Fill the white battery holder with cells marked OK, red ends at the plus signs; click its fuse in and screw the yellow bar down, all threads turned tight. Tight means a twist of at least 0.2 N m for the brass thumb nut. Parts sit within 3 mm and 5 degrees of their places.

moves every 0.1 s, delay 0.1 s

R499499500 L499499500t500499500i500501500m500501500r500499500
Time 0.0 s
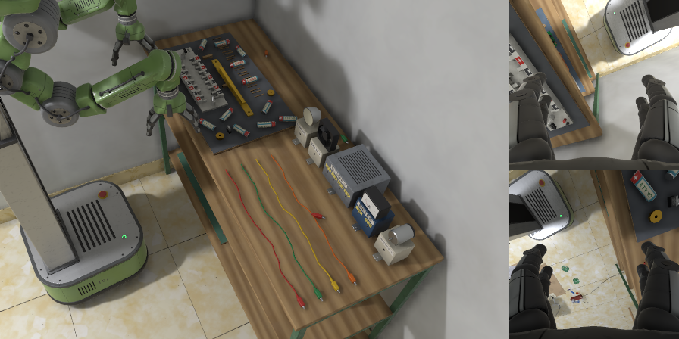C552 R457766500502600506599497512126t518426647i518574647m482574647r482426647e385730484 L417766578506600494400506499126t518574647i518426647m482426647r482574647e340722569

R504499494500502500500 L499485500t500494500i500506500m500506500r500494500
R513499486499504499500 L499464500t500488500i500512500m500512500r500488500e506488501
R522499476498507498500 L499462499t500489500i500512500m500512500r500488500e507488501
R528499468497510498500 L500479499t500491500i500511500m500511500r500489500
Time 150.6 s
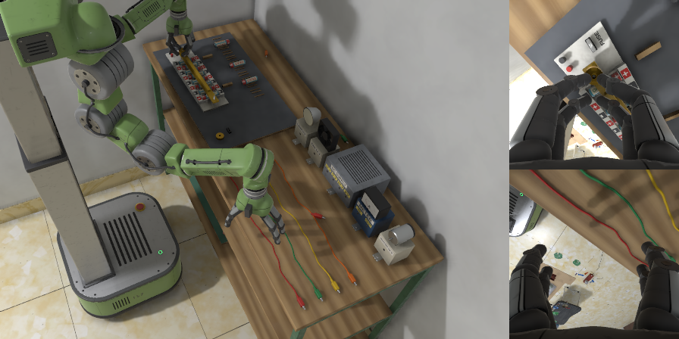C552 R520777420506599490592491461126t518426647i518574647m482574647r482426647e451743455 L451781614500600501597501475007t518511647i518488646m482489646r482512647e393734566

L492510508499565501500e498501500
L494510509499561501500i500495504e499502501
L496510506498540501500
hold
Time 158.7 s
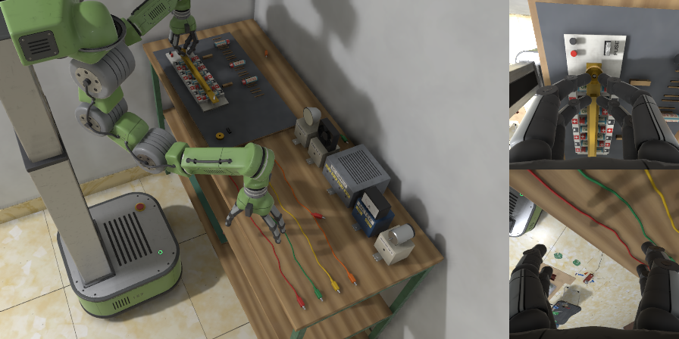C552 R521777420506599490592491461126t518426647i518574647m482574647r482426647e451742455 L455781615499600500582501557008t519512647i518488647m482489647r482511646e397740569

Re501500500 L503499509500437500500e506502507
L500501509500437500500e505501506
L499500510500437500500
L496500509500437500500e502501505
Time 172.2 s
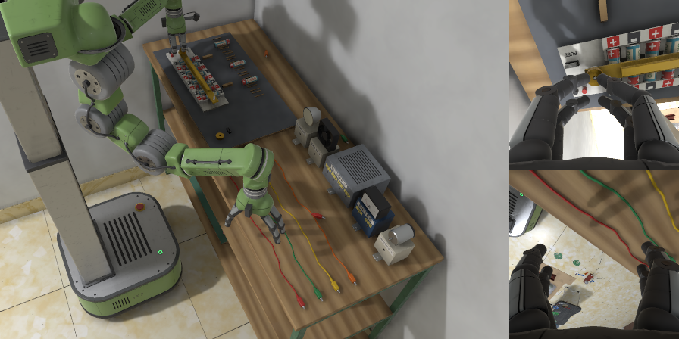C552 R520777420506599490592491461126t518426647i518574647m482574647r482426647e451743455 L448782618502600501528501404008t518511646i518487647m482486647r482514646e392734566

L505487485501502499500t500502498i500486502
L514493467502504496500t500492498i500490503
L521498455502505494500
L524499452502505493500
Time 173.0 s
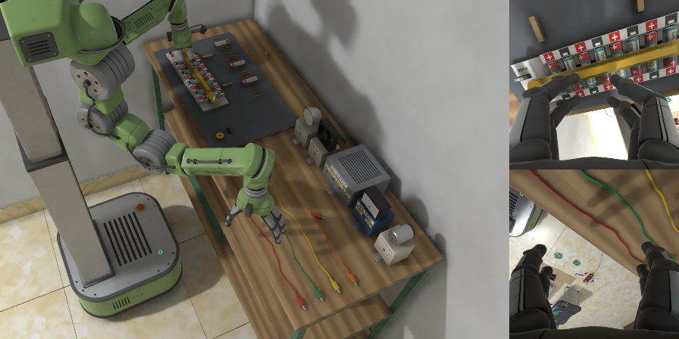C552 R521777420506599490592491461126t518426647i518574647m482574647r482426647e451743455 L460778592513599504519501402040t518528647i518473647m482472647r482528646e386738557

L523499453501505493500
L523499452501505492500
L523499453500505492500
L523498453500504492500
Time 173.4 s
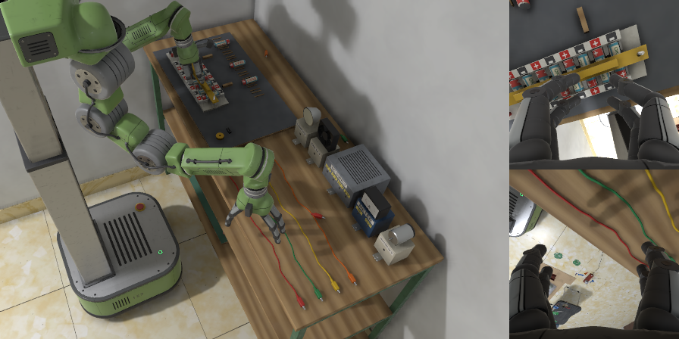C552 R520777420506599490592491461126t518426647i518574647m482574647r482426647e451743455 L470778572523597504513502401039t518528647i518473647m482472647r482528646e384741555

L523498453500504492500
L524499453500505492500
L523499453500505492500
L523499453500505492500
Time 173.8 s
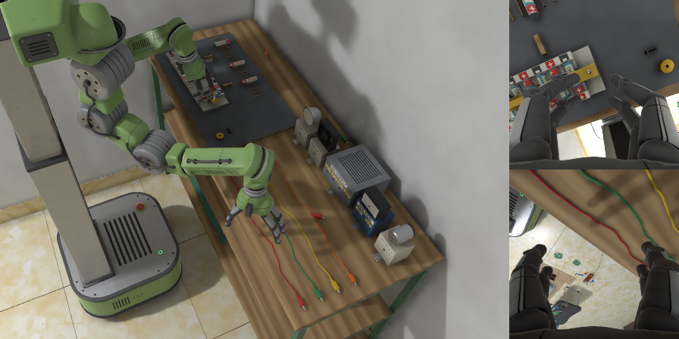C552 R521777420506599490592491461126t518426647i518574647m482574647r482426647e451743455 L480777552533594503507501400039t518528647i518473647m482472647r482528646e387744554

L523499453499505492500
L523499454499505492500
L523502455499505492500
L521506457500504492500
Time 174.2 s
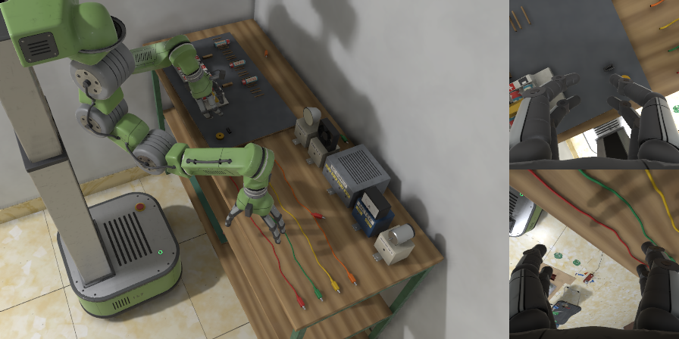C552 R520777420506599490592491461126t518426647i518574647m482574647r482426647e451743455 L489777532542591501500501400039t518528647i518473647m482472647r482528646e392746551

L516511469500503494500
L508514484
L503512495499501498500
hold
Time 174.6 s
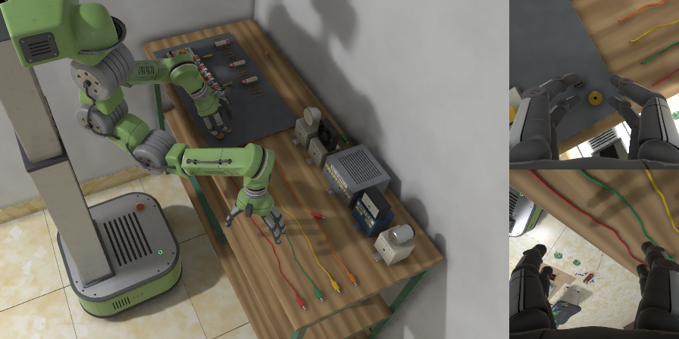C552 R521777420506599490592491461126t518426647i518574647m482574647r482426647e451743455 L496781518549587499496501400039t518528647i518473647m482472647r482528646e397748547

hold
hold
L498507501
L498516501
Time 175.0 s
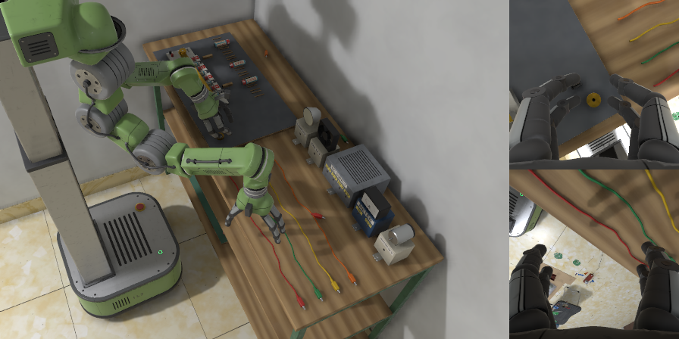C552 R520777420506599490592491461126t518426647i518574647m482574647r482426647e451743455 L496783518550587498496500400039t518528647i518473647m482472647r482528646e396749547

L497520501
L497518501
L497511500
hold
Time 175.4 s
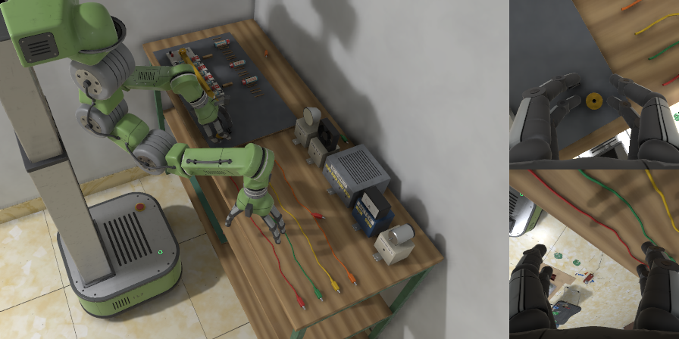C552 R521777420506599490592491461126t518426647i518574647m482574647r482426647e451743455 L496789518550587498496500400039t518528647i518473647m482472647r482528646e394751548

hold
hold
Lt500495500i500505500m500505500r500495500
Lr500490500
Lt500495500i500505500m500505500r500494500
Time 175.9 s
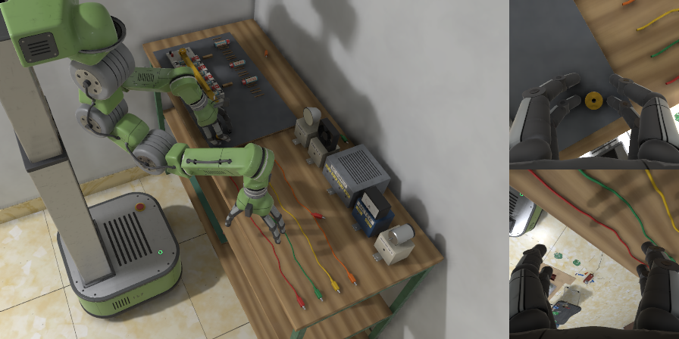C552 R520777420506599490592491461126t518426647i518574647m482574647r482426647e451743455 L495791518550587498496500400038t518527647i518473647m482473647r482528646e394751548

Lt500495500i500505500m500505500r500495500
Lt500495500i500505500m500505500r500497500
Lt500497499i500503499m500504499r500496499
Lt500494498i500508497m500509497r500490497
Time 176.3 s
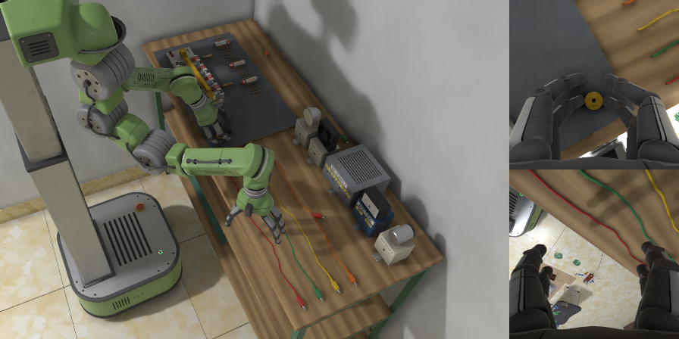C552 R520777420506599490592491461126t518426647i518574647m482574647r482426647e451743455 L495791518550587498496500400027t518521647i518479647m482478647r482521647e394751548

Lt500492497i500512496m500513495r500486495
Lr500486495
hold
Lt500506503i500492504m500501501r500500501
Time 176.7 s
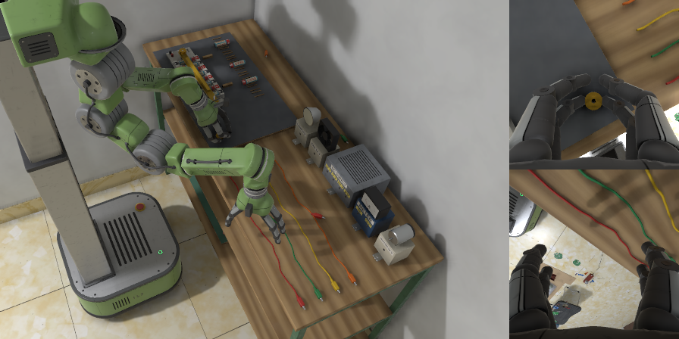C552 R520777420506599490592491461126t518426647i518574647m482574647r482426647e451743455 L495791518550587498496500400007t518512644i518490643m482481646r482518646e394751548

hold
Li500491503m500502501
L499500501m500503500r500498500
Lm500504500
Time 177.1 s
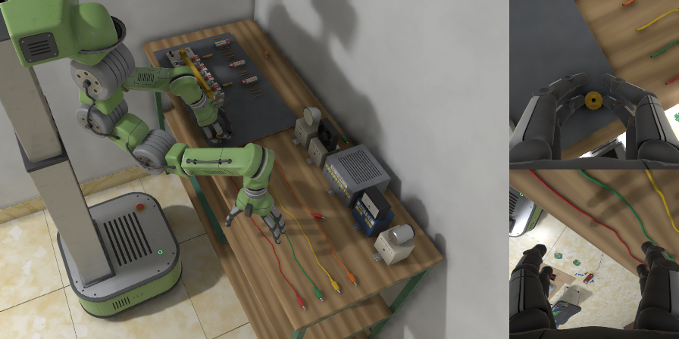C552 R520777420506599490592491461126t518426647i518574647m482574647r482426647e451743455 L495791518550587498496500400019t518518647i518483647m482480647r482520647e394751548

Lm500504499r500497499
hold
Lr500496499
hold
L499494500m500504499r500495499
L499485500
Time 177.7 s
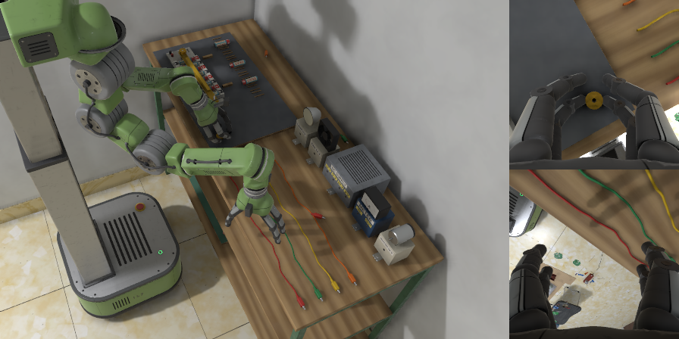C552 R520777420506599490592491461126t518426647i518574647m482574647r482426647e451743455 L495791518550587498496500400020t518518647i518482646m482481647r482520647e394751548

L499473502m500504498
L498465506500498500500r500494498
L495466518500493500500m500505498
L492477536500486500500
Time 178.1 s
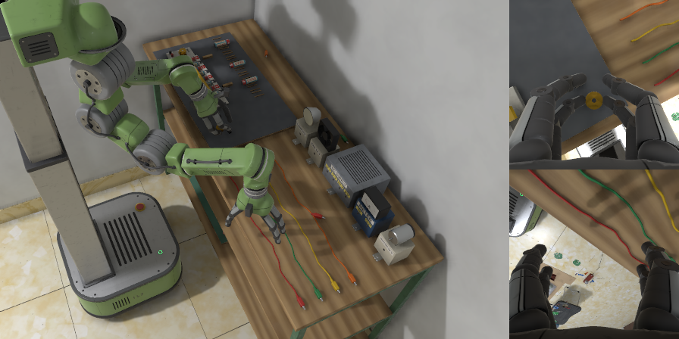C552 R521777420506599490592491461126t518426647i518574647m482574647r482426647e451743455 L495779520550587499498500400020t518518647i518482646m482481647r482520647e395749548

L489489550500481500500r500494498
L488496555500479500500
L487500556501478501500m500506498r500493498
L487501556501478501500
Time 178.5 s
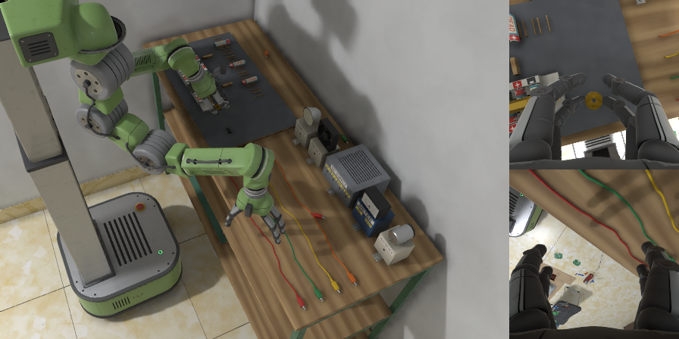C552 R520777420506599490592491461126t518426647i518574647m482574647r482426647e451743455 L492775540549587511523500403020t518518647i518482646m482481647r482519647e392748551

L489502549501480500500
L492507535501486500500
L495507520501492500500m500507498
L497504509r500492497
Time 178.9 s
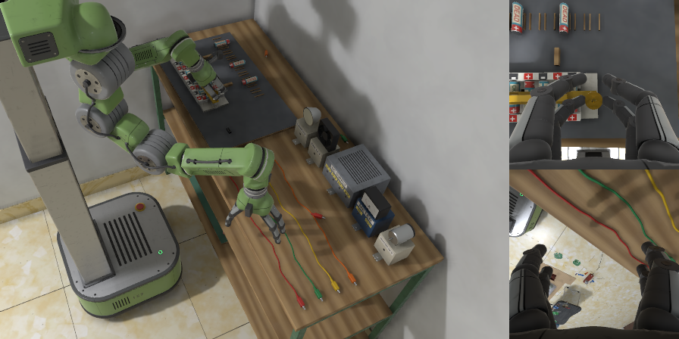C552 R520777420506599490592491461126t518426647i518574647m482574647r482426647e451743455 L489777558544587523545500411021t518518647i518482646m482481647r482519647e389748553

L498501503500499500500
hold
Lm500508498
hold
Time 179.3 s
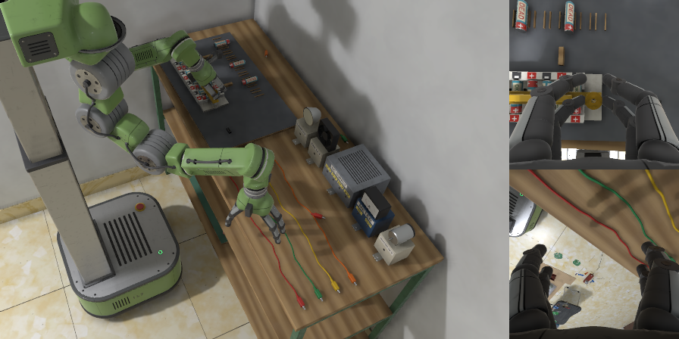C552 R520777420506599490592491461126t518426647i518574647m482574647r482426647e451743455 L488778559544587523547500412021t518518647i518482646m482481647r482519647e389749553

L499501500
L499504500
L499506500m500509497
L498507500
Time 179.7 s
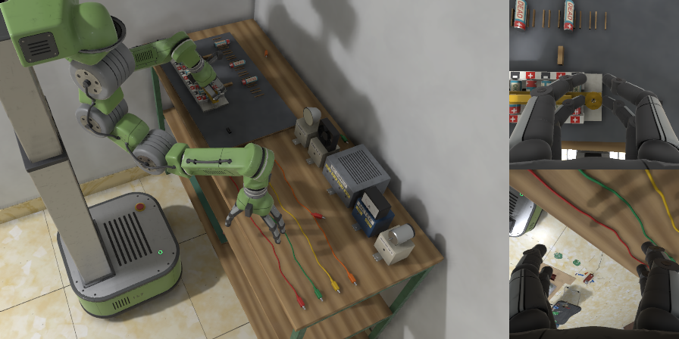C552 R520777420506599490592491461126t518426647i518574647m482574647r482426647e451743455 L488779559543587524547501412021t518518647i518482646m482481647r482519646e389749553

L498506500500499499500r500492498
L498505500m500509497
L499504500m500510497
Lr500491497
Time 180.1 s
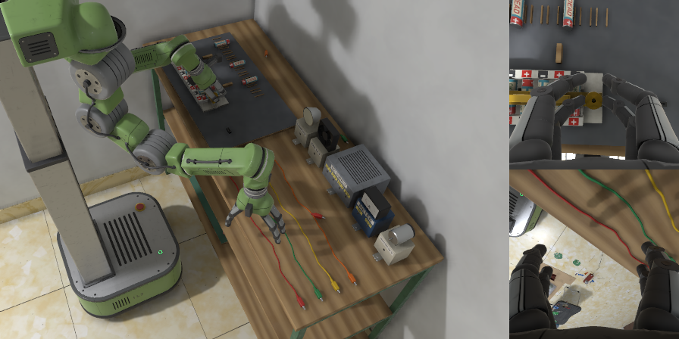C552 R520777420506599490592491461126t518426647i518574647m482574647r482426647e451743455 L488782559544586524548500412021t518518647i518482646m482481647r482519647e387750553

hold
hold
Lt500505500i500495500m500505498r500497498
Lt500506499i500494500m500503497r500499498
Lm500502497r500501498
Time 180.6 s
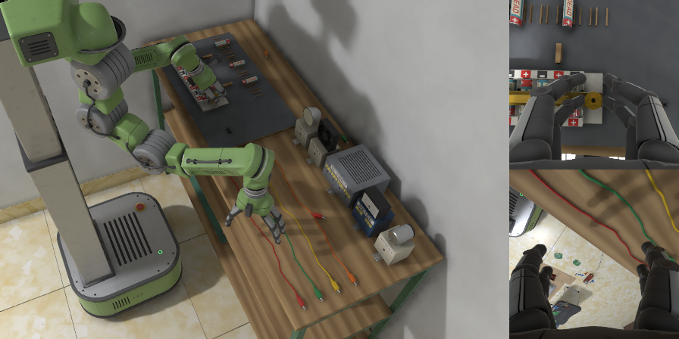C552 R520777420506599490592491461126t518426647i518574647m482574647r482426647e451743455 L488782559544587524548500412025t518521647i518480646m482480647r482519646e388750553

Lt500503500m500501498r500501499
Lm500500499r500502499
Lr500502500
Lm500499500r500504501
Lm500499501
L499497501m500499501r500503502
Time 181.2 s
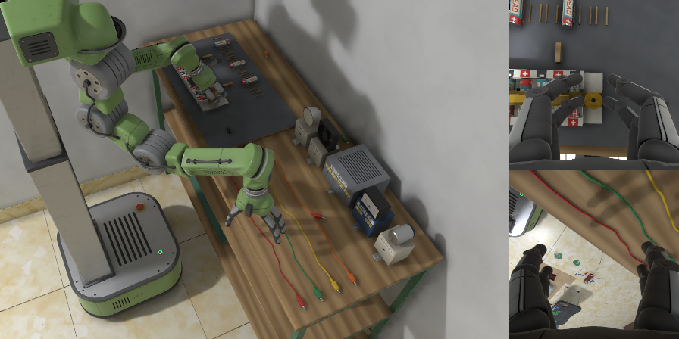C552 R520777420506599490592491461126t518426647i518574647m482574647r482426647e451743455 L488782559544587524548500412033t518525647i518476646m482479645r482522645e387750553

L499495501m500498501
L499490500500499501500m500498501
L498485499499496502500
L499486498496487506500
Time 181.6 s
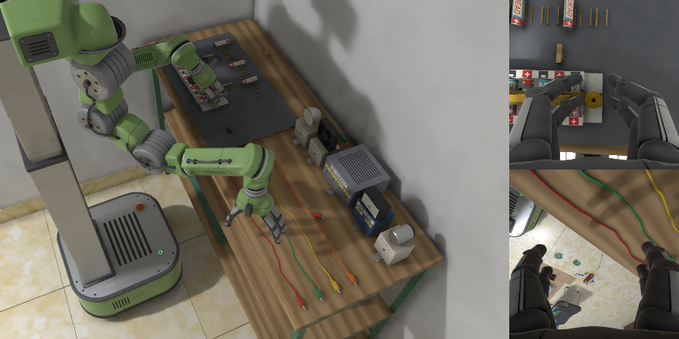C552 R520777420506599490592491461126t518426647i518574647m482574647r482426647e451743455 L488781559544587524548500412033t518525647i518476646m482477646r482525647e388749553

L499494495491476511500
L499500493486467514500
L497503493483462514500
L495504493480460513500
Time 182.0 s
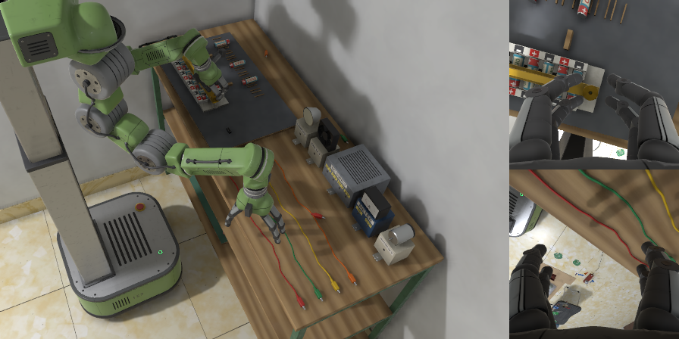C552 R520777420506599490592491461126t518426647i518574647m482574647r482426647e451743455 L488777557528593525567500426033t518525647i518476646m482476647r482525647e400744552

L493504492477459510500
L493503494481467507500
L495501497490483503500
hold
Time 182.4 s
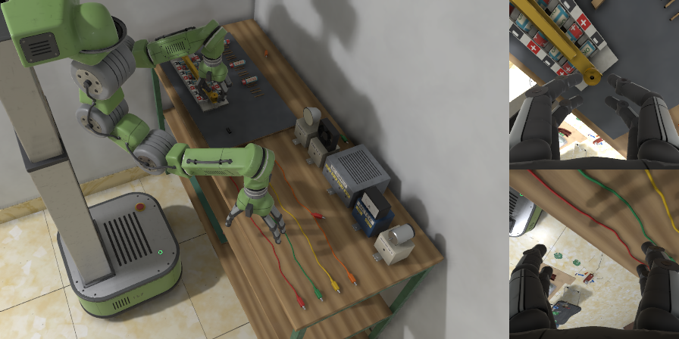C552 R521777420506599490592491461126t518426647i518574647m482574647r482426647e451743455 L485780553500600503598500478033t518525647i518476646m482476647r482525647e411740554

hold
L499500500500500500500
hold
hold
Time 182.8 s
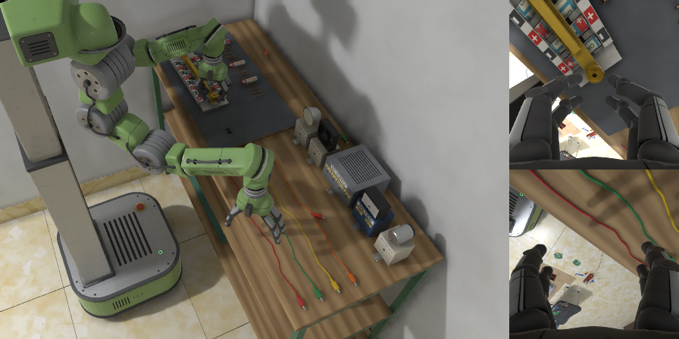C552 R520777420506599490592491461126t518426647i518574647m482574647r482426647e451743455 L485780553500600500598500482033t518525647i518476646m482476647r482525647e411740554

L502500501500477500500t500494500i500505500m500505500r500494500e503497500
L505500502500454500500t500488500i500511500m500511500r500488500
L507500503500442500500t500488500i500512500m500512500r500488500e509500501
L508500504500441499500t500494498i500508498m500508498r500492497e507500501
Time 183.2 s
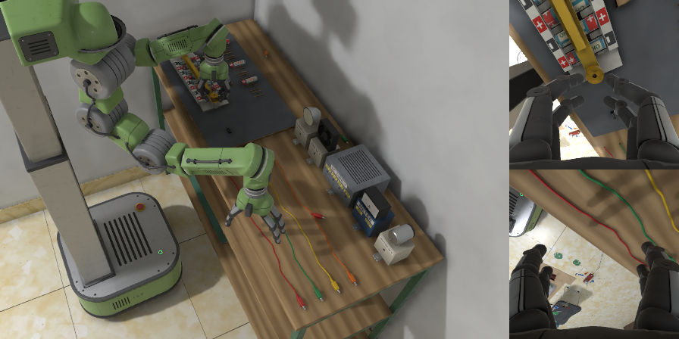C552 R520777420506599490592491461126t518426647i518574647m482574647r482426647e451743455 L486780553499600500600501503028t518522647i518478647m482478647r482522647e412739554

L507500506500441499500t500483492i500525489m500525489r500475488e506499502
L504499507500441500500t500499500i500501500m500501500r500498500e505500502
Re501499500 L502499508500441500500t500490496i500514494m500514494r500486494e506503503
L502499509500441500500t500504503i500494504m500495503r500506504e503501503
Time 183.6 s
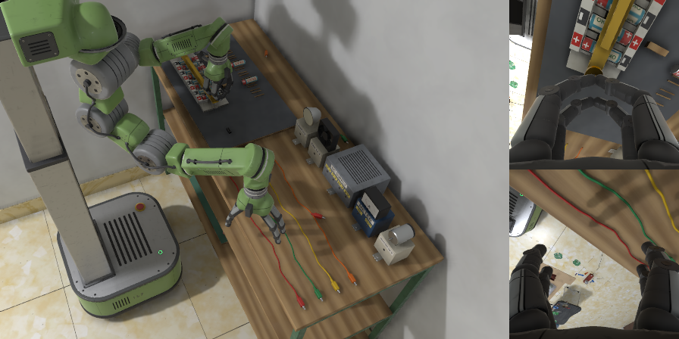C552 R521777420506599490592491461126t518426647i518574647m482574647r482426647e451743455 L489780555500600500557500582000t518507644i518495643m482494643r482506643e415739555

L500500510500441500500t500499500i500502500m500503500r500498500e502502503
Re501499500 L498499509500441500500t500504502i500494503m500495503r500505503e500502503
L495500509500441500500e497501503
L494498508500441499500e495498502
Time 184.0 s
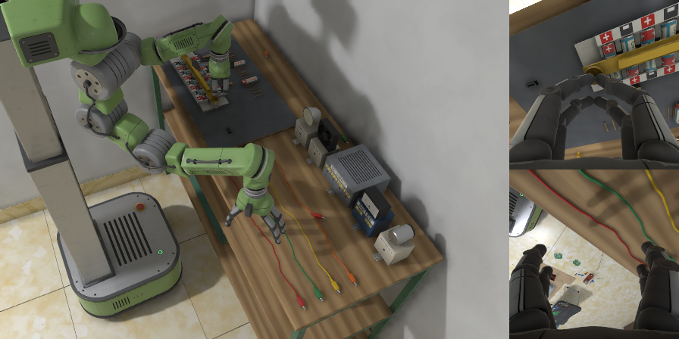C552 R520777420506599490592491461126t518426647i518574647m482574647r482426647e451743455 L490780559500600500477500597000t518509645i518493645m482493645r482508645e416740556

L493499507500441500500e495500502
L492500506500441500500m500499500r500501500e495502501
L491500504500441500500e494501501
L490499502500441500500e493501500
